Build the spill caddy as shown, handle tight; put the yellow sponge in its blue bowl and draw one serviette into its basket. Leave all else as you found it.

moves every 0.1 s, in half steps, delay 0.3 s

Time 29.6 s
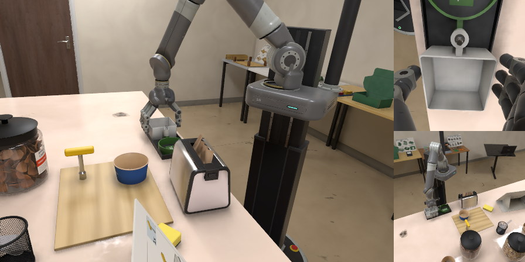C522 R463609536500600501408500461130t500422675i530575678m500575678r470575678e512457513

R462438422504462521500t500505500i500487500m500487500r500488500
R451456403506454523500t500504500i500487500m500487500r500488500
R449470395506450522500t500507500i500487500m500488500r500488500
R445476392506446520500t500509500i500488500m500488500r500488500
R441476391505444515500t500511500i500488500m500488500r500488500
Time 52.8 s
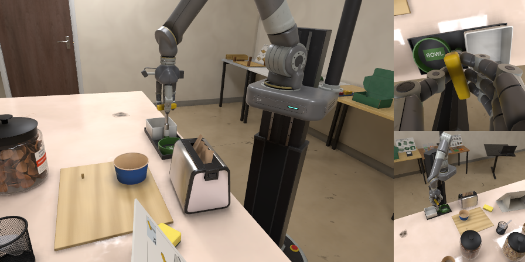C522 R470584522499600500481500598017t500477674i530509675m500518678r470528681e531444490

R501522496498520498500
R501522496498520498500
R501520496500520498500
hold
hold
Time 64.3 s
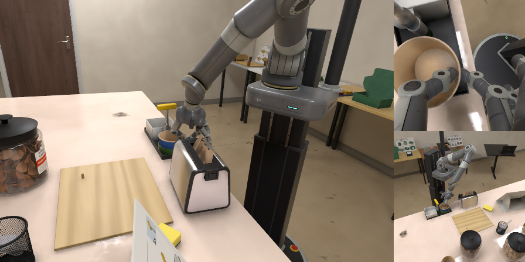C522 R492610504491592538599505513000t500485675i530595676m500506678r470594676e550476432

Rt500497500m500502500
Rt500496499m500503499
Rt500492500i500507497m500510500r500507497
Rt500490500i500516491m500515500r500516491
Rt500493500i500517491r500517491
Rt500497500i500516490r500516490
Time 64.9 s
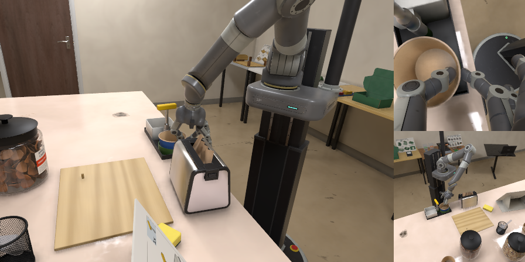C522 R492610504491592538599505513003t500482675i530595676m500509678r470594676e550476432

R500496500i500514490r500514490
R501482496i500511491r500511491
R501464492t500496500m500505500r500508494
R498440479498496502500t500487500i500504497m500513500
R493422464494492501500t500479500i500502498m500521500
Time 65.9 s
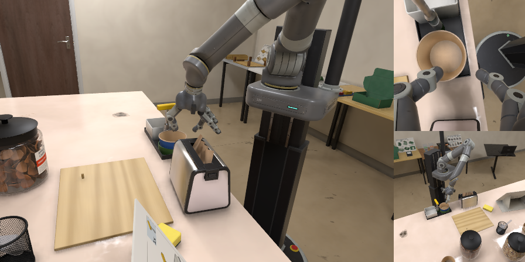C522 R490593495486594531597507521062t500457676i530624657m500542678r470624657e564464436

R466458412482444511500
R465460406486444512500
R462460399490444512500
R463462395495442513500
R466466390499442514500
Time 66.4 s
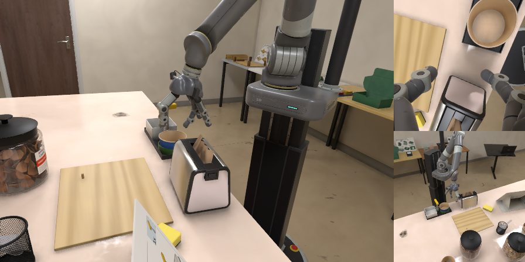C522 R481581473474596500577521560075t500450676i530624657m500548678r470624657e566442462

R467470386504442513500
R469474382508442514500
R474482379510442512500
R478488380510444510500
R482498379513444508500
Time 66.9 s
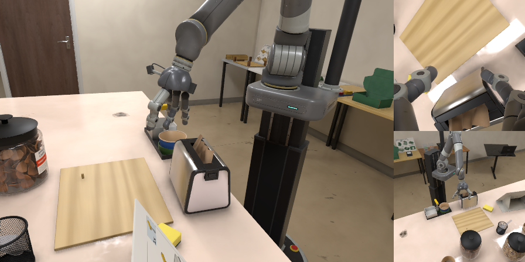C522 R471571443468593482531528591075t500450676i530624657m500548678r470624657e564439469

R488508378515444507500
R496520379520444504500
R503530385522446500500
R510542394523446494500
R516550405525448488500
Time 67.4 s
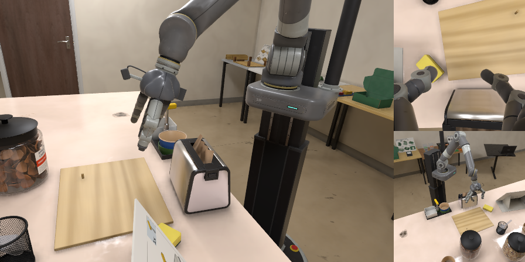C522 R465569410472593477476516596075t500450676i530624657m500548678r470624657e559447456

R520554416525452484500
R520556424526456482500
R521562433522462482500
R520572437518470481500
R516572450513478486500
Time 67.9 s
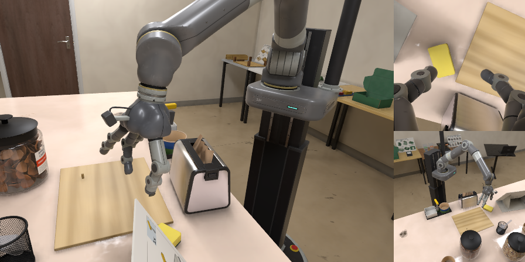C522 R468580382488599490432499574075t500450676i530624657m500548678r470624657e550468438

R509566471505490493500
R505548487500498498500
R502530498498500500500
R500514500
R500506500
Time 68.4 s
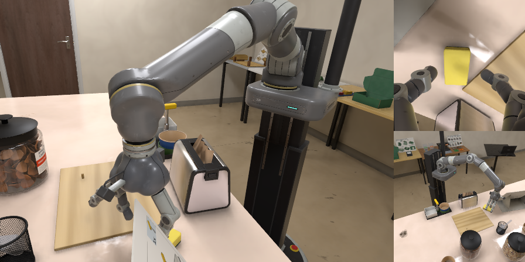C522 R473599367503600505416499554075t500450676i530624657m500548678r470624657e538495427

hold
hold
hold
hold
R502522498
R502544498t500504500m500496500
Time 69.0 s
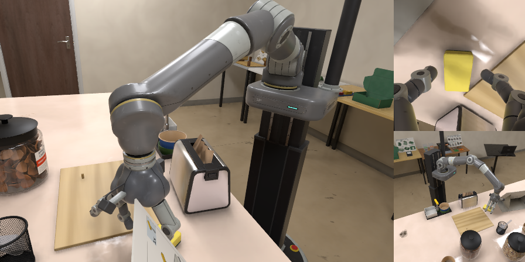C522 R473603367503600505416500554075t500450676i530624657m500548678r470624657e538497427

R502554500t500501500m500499500
R502552500t500504500i500498502m500494500r500498501
R502544500i500501500m500497500r500500499
R502534500t500505500m500495500r500501499
R500518500t500505500m500495500
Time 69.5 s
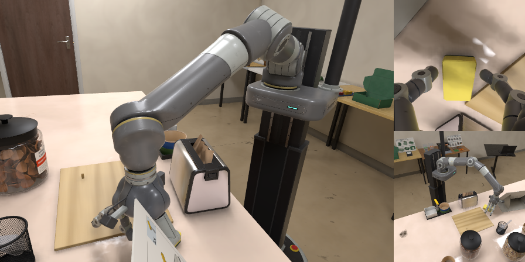C522 R473613367503600505416500554072t500451676i530624657m500546678r470624657e537502426

R500506500t500505500m500495500
Rt500505500
Ri500498502m500493499r500498502
Rt500508499i500494505m500487498r500493506
Rt500512498i500493506m500482496r500493506
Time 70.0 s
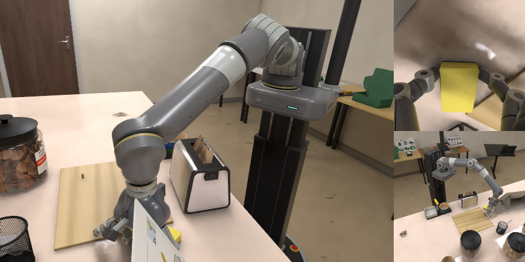C522 R474619367503600505416500554060t500457676i530625656m500540678r470625657e536506425

Ri500493506r500492506
Rt500508499i500492506m500490498r500492506
Ri500492506m500495500r500492506
R500498500t500503500i500493505m500498501r500492505
R500484502t500502500i500495503m500499500r500494504
R497464504500502500500i500499500m500498500r500498501
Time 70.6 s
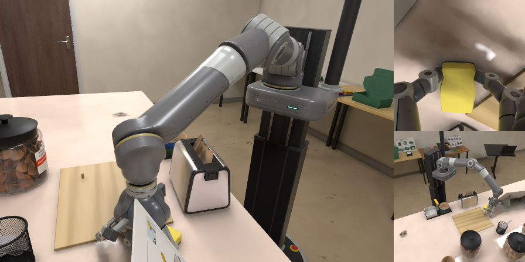C522 R474619367503600505416500554043t500464675i530616664m500530676r470615665e536506425

R493436515504508501500t500502500i500502498m500498500r500504498
R485414528508516500500t500501500i500505496m500498500r500507495
R476406542514532501500i500506496r500508495
R469408555522546504500i500507496r500507495
R468416561526552505500i500506496m500497499r500505496
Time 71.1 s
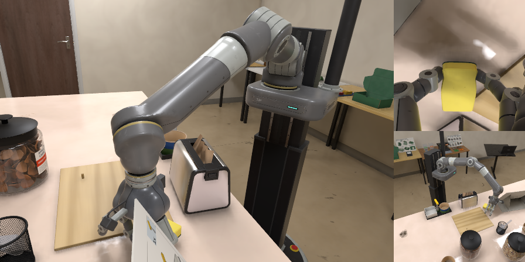C522 R473611368503600506417499556047t500463676i530610668m500534678r470609669e537501426

R466420561525554507500i500504497r500505496
R465426567527554509500i500503498
R468432573526552511500r500506495
R473440578526552513500i500502498
R478446585527552517500i500502498
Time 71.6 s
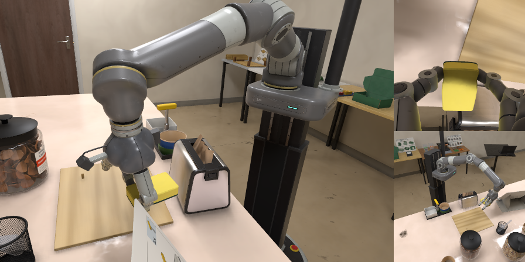C522 R465587383504598521447484584050t500462676i530619662m500535678r470617664e537494428

R483458592529550520500m500497500
R486470597529550520500r500501499
R491482602528550522500
R496490605528548524500i500504496m500496499
R503496604529546528500e532512480
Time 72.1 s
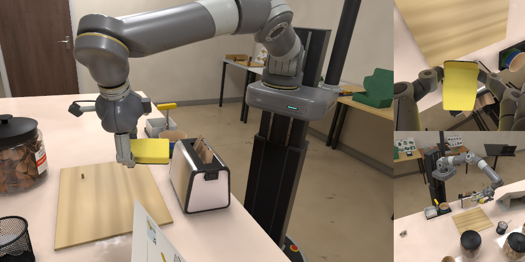C522 R459571405506591541496459591050t500462676i530619662m500536678r470623659e537492429

R507500605529544530500
R511502604529542530500
R515502605531542532500
R519502605530542536500
R521502604530538536500
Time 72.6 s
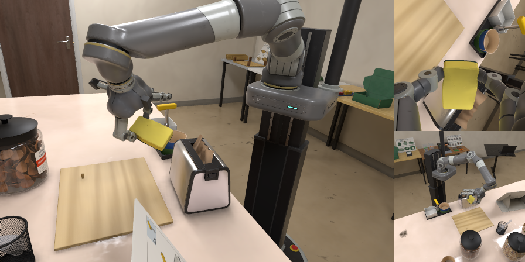C522 R459568434508580559546444570051t500462676i530619662m500536679r470621660e544492426

R524502602529536538500
R526502601529536540500
R530502601531534540500
R530502601531532542500
R532506602530530544500
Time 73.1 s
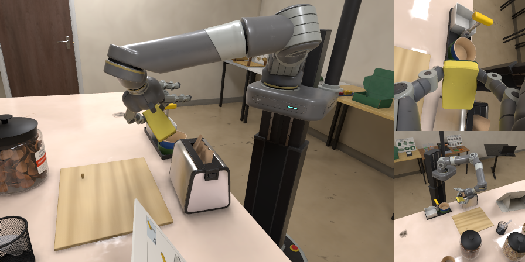C522 R464568462510566574583453531051t500462676i530618662m500536679r470621660e553501419

R533512604529526542500
R532520600524520535500
R528530591518514526500
R518540565510506514500
R510544534503502505500
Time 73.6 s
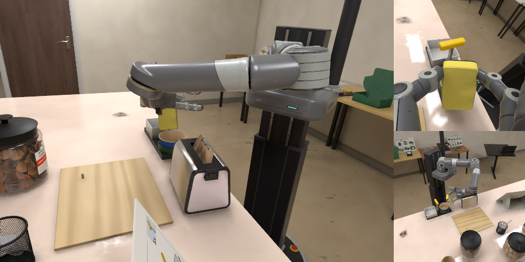C522 R473570490511548587599487495051t500462676i530618662m500536679r470621660e562522414

R506534511
R502522502
R500510500
hold
hold
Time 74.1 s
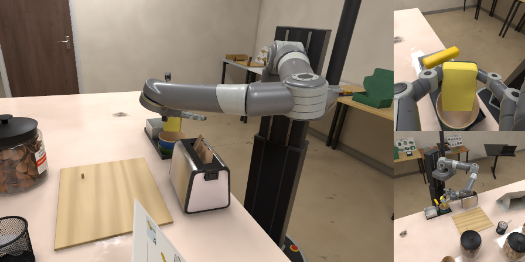C522 R478579505512542590599500487051t500462676i530618662m500536679r470621660e563537414

R498524498498500500500
R499548496494502497500
R498558498e495542507
R500558498e502560511
R502550498
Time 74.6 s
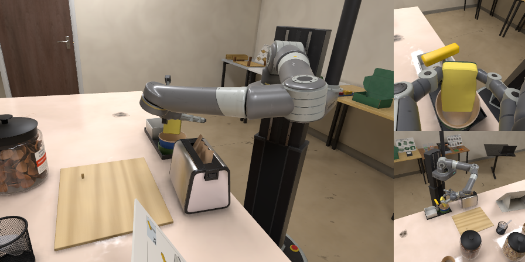C522 R478582505512543589599500487051t500462676i530618662m500536679r470621660e563538414

R500540500
R500522502
hold
hold
hold
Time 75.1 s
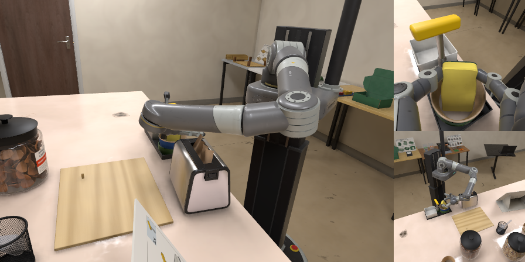C522 R478597504513544589599498486051t500462676i530618662m500536679r470621660e562549416

hold
Rt500501500i500503497m500498499r500503497
R500498500t500494500m500504500
Rt500488500i500507494m500511500r500504496
Rt500487500m500512500
Rt500489499i500508493m500510499
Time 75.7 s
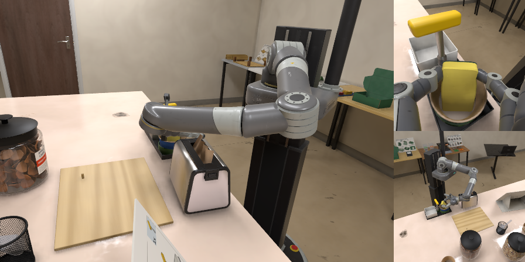C522 R478597504513544589599498486052t500462676i530617663m500537678r470621660e562549417

Rt500495500i500503497m500505500r500503497
hold
Ri500501499
Ri500503497r500503497
R500492500
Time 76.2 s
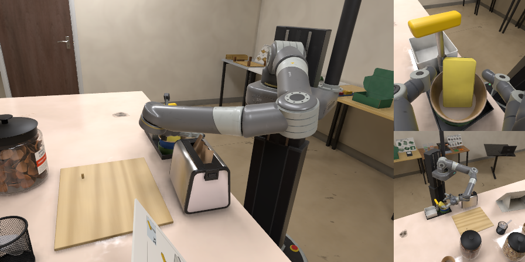C522 R478597504513545589599498486079t500448676i530624658m500550678r470621661e562549416

R500476500r500503497
R500454500t500508500i500502498m500493500r500505495
R500428500498500500500t500512500m500488500r500506495
R503416493486496501500t500512500m500488500
R512420478465492504500t500512500m500487500
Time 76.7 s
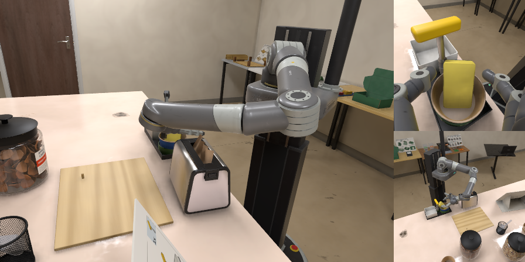C522 R478594504513545589599498487079t500448676i530622659m500550679r470619662e563548416

R521434463450488505500t500512500m500488500e541374489
R525450452446484506500t500503499m500495498r500501499e551374499
R530462440446480504500t500502500m500497500e561370510
R534466429447476502500t500503499m500496499
R538468416449474501500t500507499i500501499m500490498r500499501
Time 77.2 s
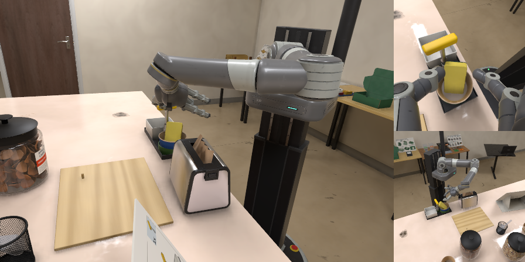C522 R481575498505569573600499495044t500465676i530621660m500532679r470624658e568524413

R543464402452470497500t500501500i500503497m500499500r500502498
R546462395456468496500t500504499i500502498m500495499r500501499
R549462393460468497500t500501500i500505496m500503501r500502498
R547462391464466497500r500503497
R547464391466466498500t500500501
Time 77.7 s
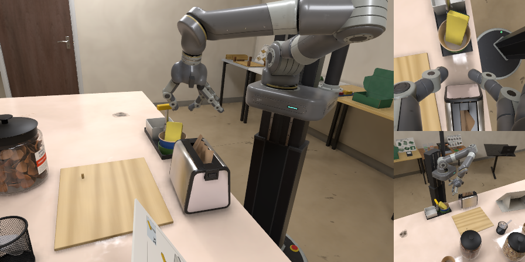C522 R490565474490595531598503520034t500468675i530620661m500526677r470623659e588489420

R544472394468468498500
R540488404471474501500e542462545
R531512424477482502500e527480528
R518534457488490500500
R505540483496496499500
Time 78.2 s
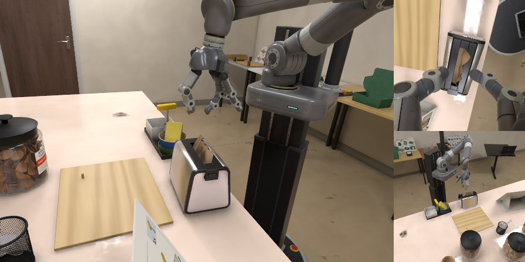C522 R503557443487599496587514547035t500469676i530625657m500528678r470622659e607469435

R499530496
R500516500
R502506502
hold
hold
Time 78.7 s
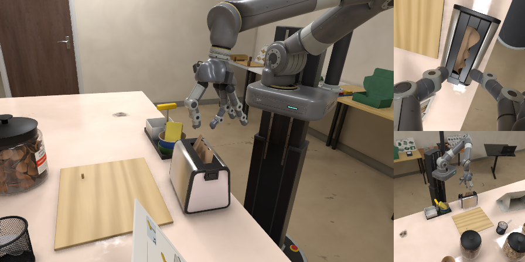C522 R506564435487598487584518551035t500469676i530625657m500528678r470622659e610469437

R498516491
R497534485498500500500
R497544483
R496546487
R500546492
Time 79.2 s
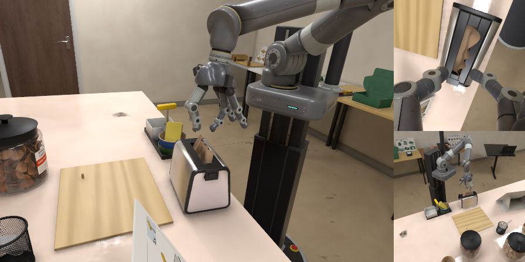C522 R506567434487598487584518551035t500469676i530625657m500528678r470622659e610470436

R500544498t500505500m500497500r500503497
R500536500m500496500
R500526500t500505500m500496500
R500514502t500505500m500496500r500503497
R500506500t500505500m500496500
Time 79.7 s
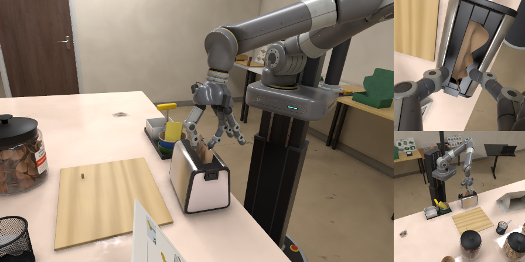C522 R506579431487598487584518551032t500471676i530625657m500527678r470622660e606476430

Rt500505500m500496501
Rt500505500m500496501
Rt500505500m500496500
R500502500t500505500m500495500
Rt500505500m500495500
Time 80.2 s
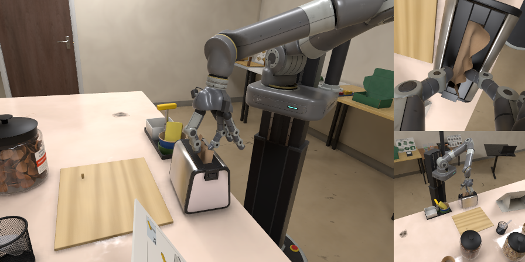C522 R506582431487598487584518551018t500478676i530625657m500520678r470621660e606478429

Rt500505500m500496500
R500502500t500505500m500495500
Rt500505500m500495500
Rt500505500m500495500
Rt500505500m500495500
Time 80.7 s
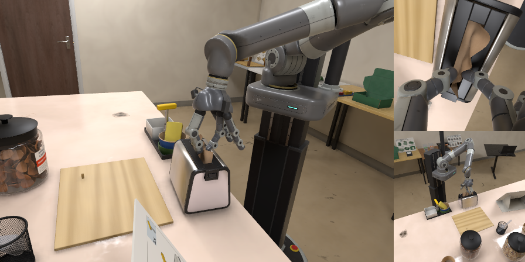C522 R506582431487598486584518551005t500485676i530625657m500514678r470621660e606478429

Rt500506500m500494500
Rt500503499m500497499
Rt500508497i500497502m500490496r500503498
Rt500512495i500493506m500484493r500499501
Rt500514494i500493506m500481492r500494505
Ri500492506r500492506
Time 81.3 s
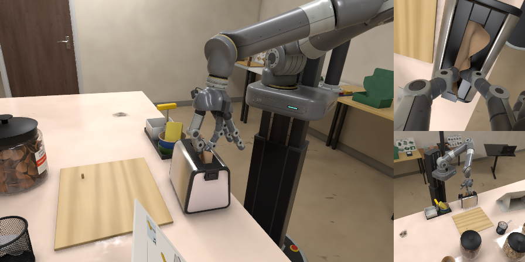C522 R506582431487598486584518551000t500488677i530624657m500511679r470621660e606478429

Ri500492506r500491507
R500494500i500492506r500492505
R500480500i500492505r500492505
R500460502i500492505r500493504
R500442502i500492505r500492505
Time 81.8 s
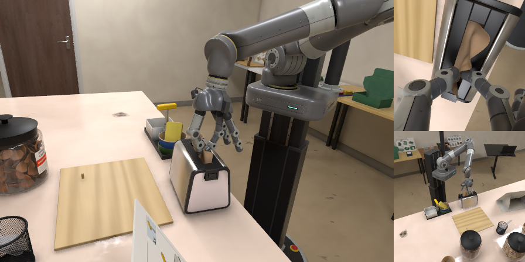C522 R506582431487598486584518551000t500489677i530614666m500510679r470613667e606478429

R498430500i500492505r500492504
R498426498i500492504r500494503
R500426500i500496502r500496502
R500426500i500497501r500496502
R500426500i500497501
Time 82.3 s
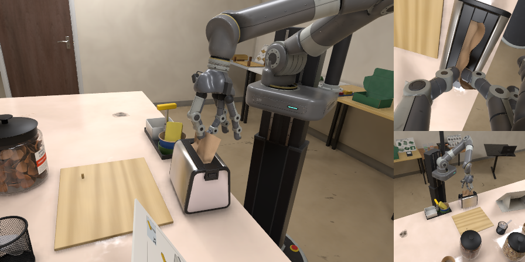C522 R505568431487598486584519551000t500489677i530601674m500510679r470600674e608472434

R498424500
R498418500i500498501r500498500
R500400498
R491392506e493458539
R466400528500502498500
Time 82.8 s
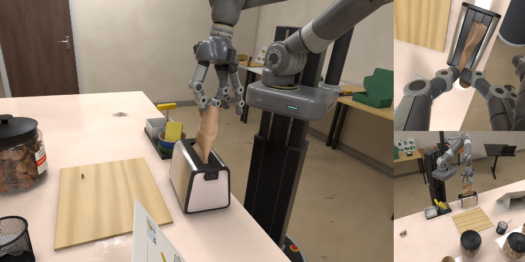C522 R505547431487598486584519551000t500489677i530595676m500510679r470596676e612465441

R438424549501508496500
R412458567501512496500
R402484577500516498500e403468506
R405496586500518498500
R411498593500518498500
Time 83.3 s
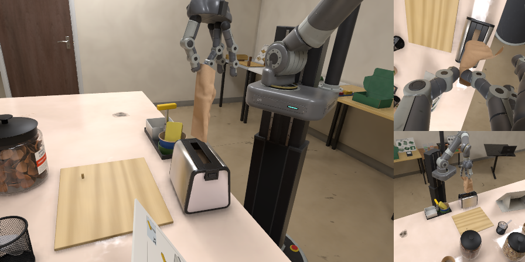C522 R496522439487598487586517548000t500489677i530595676m500510679r470594676e606454450

R418500599500518500500
R425500604500518500500e416484523
R433500609500518500500e417486529
R436500612500520500500e420490528
R442502613500520500500
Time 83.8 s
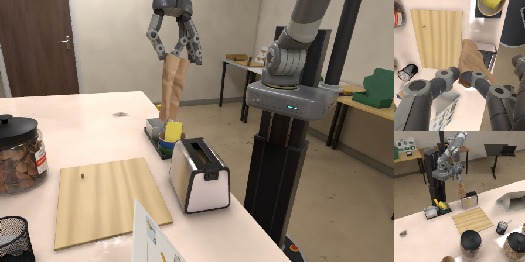C522 R472521464489599489593514533000t500489677i530595676m500510679r470594676e580447453

R446502614500518500500
R450500615500518500500
R454502615502518500500
R459506619502518500500
R465510620500518500500
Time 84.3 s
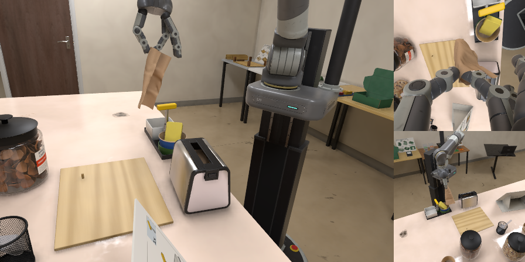C522 R457521495489599490598513516000t500489677i530595676m500510679r470594676e557444462

R475516621500518500500
R494528617502518500500
R531548593502520500500
R561566566502518500500
R566576539502512500500
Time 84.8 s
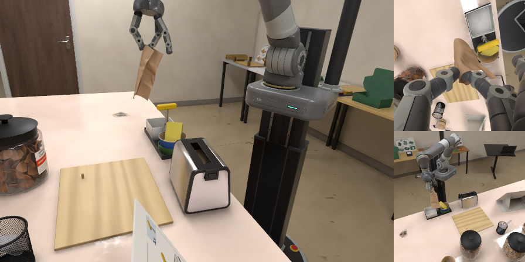C522 R448524528489599492599511499000t500489677i530595676m500510679r470594676e536447473

R553576520502508500500
R531566510
R514552503
R504534501
R500518498
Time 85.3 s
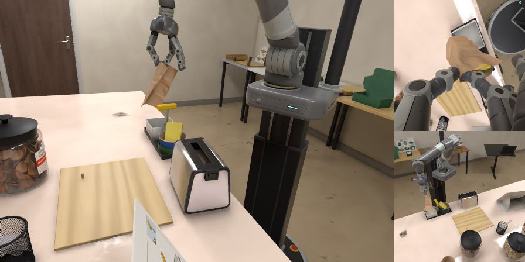C522 R461542542488599494599511487000t500489677i530595676m500510679r470594676e532449474

R500506500
hold
hold
hold
hold
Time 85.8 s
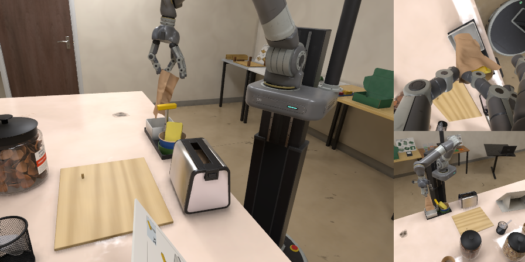C522 R462549542489599495599511488000t500489677i530595676m500510679r470594676e530451473

hold
hold
hold
hold
hold
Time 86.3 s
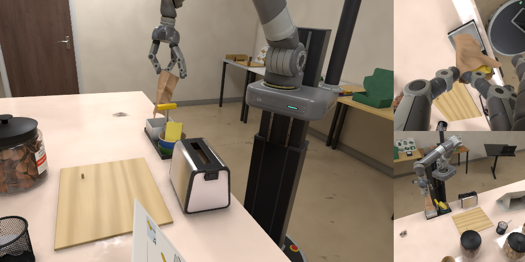C522 R462549542489599495599511487000t500489677i530595676m500510679r470594676e530451473

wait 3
R500504500
R502522498
R502542498500502500500
R502562500
R500574500
R500578500500500500500
R502578500
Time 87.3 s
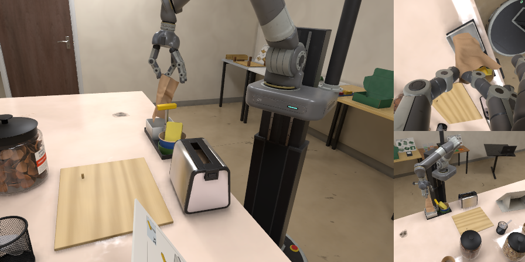C522 R463556542489599495599511487000t500489677i530595676m500510679r470594676e528452473

R502578500498500502500
R502580500495500503500
R500580500493500505500
R500578500493500505500
R502576502493500503500
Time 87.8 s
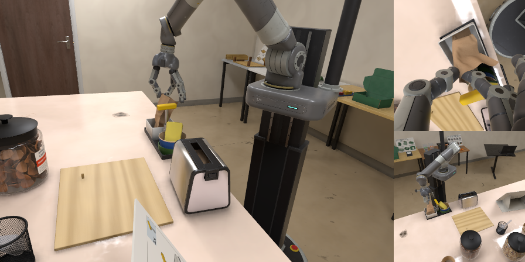C522 R463577542489599493599510487000t500489677i530595676m500510679r470594676e518460473

R502572500493500503500
R500566500
R500560500
R500548500
R502534500
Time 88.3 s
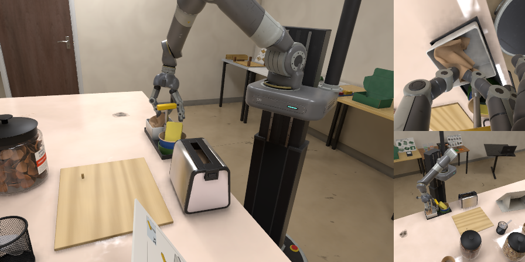C522 R463599542486598487598512486000t500489677i530595676m500510679r470594676e506470480

R502518500
hold
hold
hold
hold
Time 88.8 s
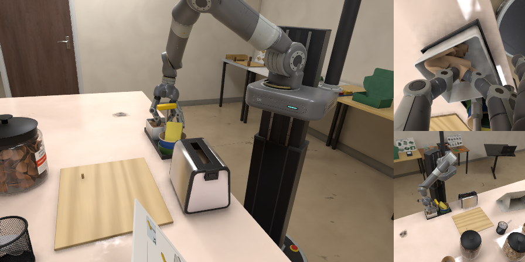C522 R463609542486598487598512486000t500489677i530595676m500510679r470594676e501477482

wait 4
Rt500512494i500502499m500484492r500502499
R500498500t500501497i500513493m500495496r500512494
Rt500489498i500517491m500509498r500523487
R500496498t500484499i500521487m500515499
R500484498t500484500i500516489m500516501r500515489
R500466500t500490500i500512490m500509501r500511491
R500448500t500496500i500507494
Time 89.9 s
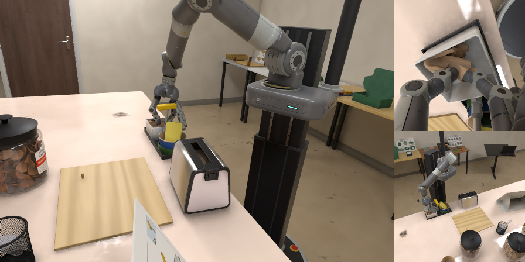C522 R463608542486598487598512486005t500484676i530609669m500513677r470611667e501476482

R500436500t500496500i500504496m500504500r500504497
R502422500t500489500m500512500
R507412497502500500500t500486500m500515500
R524406492505500505500t500488500i500504496m500511500
R541404487511500508500
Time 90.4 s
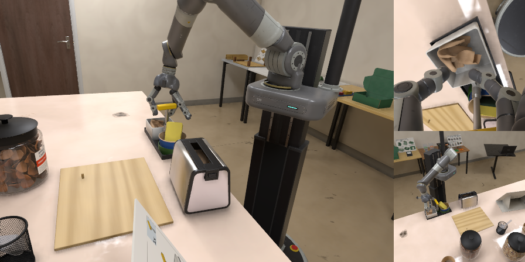C522 R463595542485598487598513486033t500471676i530622660m500527678r470625657e506469480

R549408487510502510500
R545416486510502510500e610438480
R536432491509500506500e596452488
R528448491506500503500
R520466494
